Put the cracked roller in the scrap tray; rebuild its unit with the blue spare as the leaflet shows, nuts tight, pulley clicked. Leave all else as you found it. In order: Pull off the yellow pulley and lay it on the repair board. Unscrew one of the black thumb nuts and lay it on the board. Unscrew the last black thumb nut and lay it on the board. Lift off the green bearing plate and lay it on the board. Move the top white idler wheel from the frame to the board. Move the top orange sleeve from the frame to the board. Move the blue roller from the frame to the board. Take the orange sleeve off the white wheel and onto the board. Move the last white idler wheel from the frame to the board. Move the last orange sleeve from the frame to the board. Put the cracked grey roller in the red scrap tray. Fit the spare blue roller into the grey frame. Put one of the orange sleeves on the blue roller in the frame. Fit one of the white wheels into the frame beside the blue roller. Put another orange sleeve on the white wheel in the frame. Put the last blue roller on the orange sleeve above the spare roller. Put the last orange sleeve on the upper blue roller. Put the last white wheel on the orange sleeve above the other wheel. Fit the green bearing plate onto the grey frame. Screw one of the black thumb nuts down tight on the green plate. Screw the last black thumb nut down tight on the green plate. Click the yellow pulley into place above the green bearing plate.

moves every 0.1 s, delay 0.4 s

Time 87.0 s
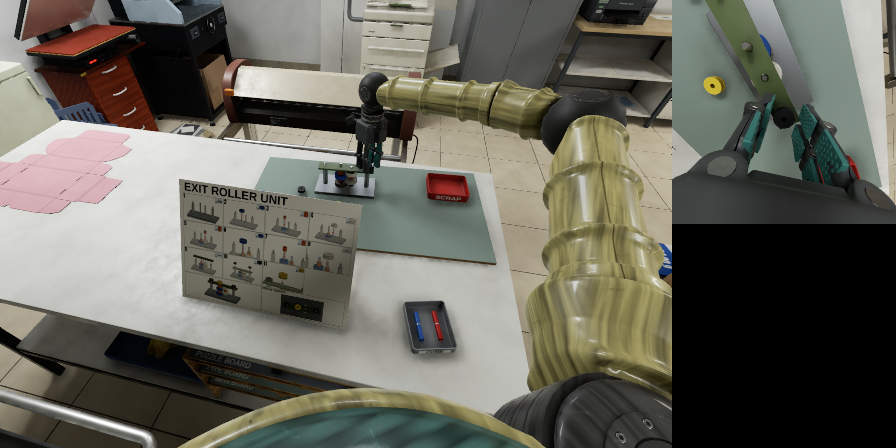C546 R525651460500600500584500554035e601571370 E476546

R499500499500552500500
R500499499500551500500
R500500500500551500500e499500501
R500500499500552500500
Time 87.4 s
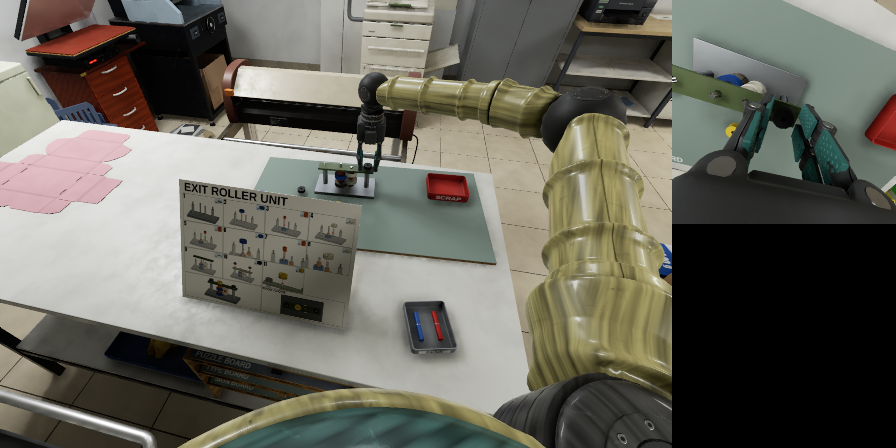C546 R525651460500600500598500478035e601570370 E476546

R500499499500552500500
R499499499500551499500
R499499500500551499500e498499501
R499499500500548500500
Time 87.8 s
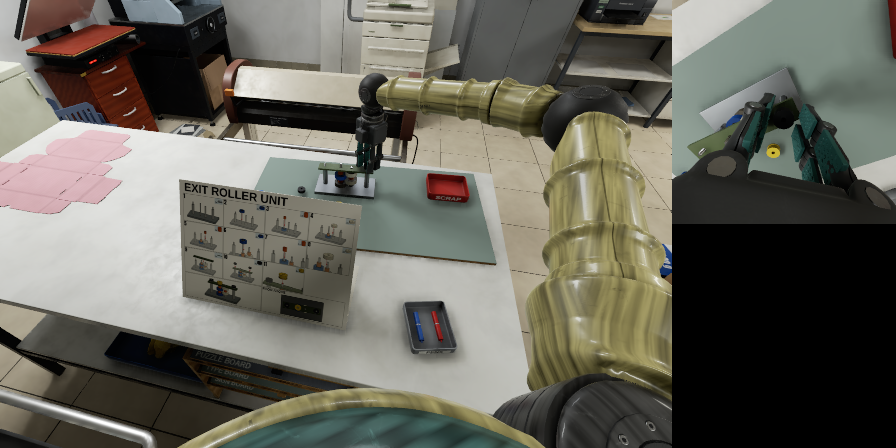C546 R525651460500600500554500416035e601569370 E476546

R500500499500530500500
R500499499500510500500
R499499499
R499499499500500500500
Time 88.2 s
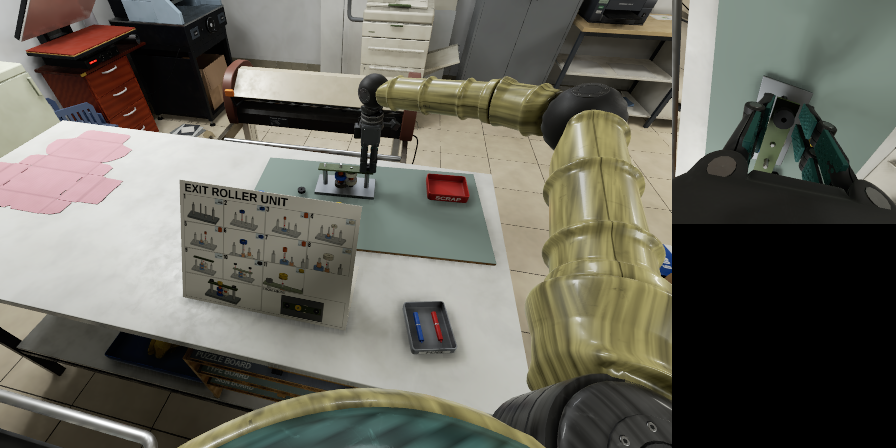C546 R525652460500600500479500402035e601569370 E476546

hold
R499499500500500500465
hold
hold
hold
